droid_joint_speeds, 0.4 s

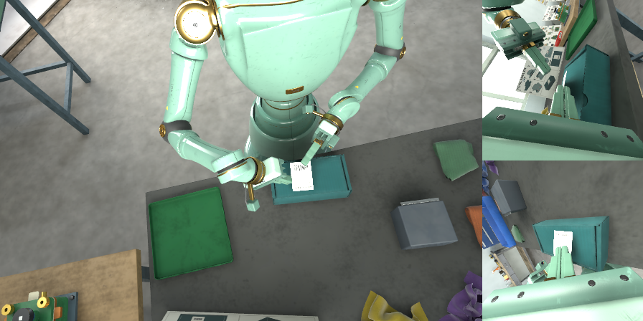R joints 39 31 -29 112 108 -109 87, 454 -100 128, 3 63 -77, -5 -77 -63, 0. L joints 5 23 -45 121 12 -25 -68, 398 -30 92, 66 -74 -17, -22 3 -97, 0. Torso joints 295. Base. Camera 737 -169 941, -42 -5 -91, 18 97 -14

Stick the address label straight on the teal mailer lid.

[-0.16, -0.33, -0.06, -0.16, -0.52, 0.16, -0.09, 0.96, -0.04, -0.02, 0.03, -0.01, -0.04, 0.01, 0.00, 0.97, 0.001, 0.000, 0.000, 0.000]
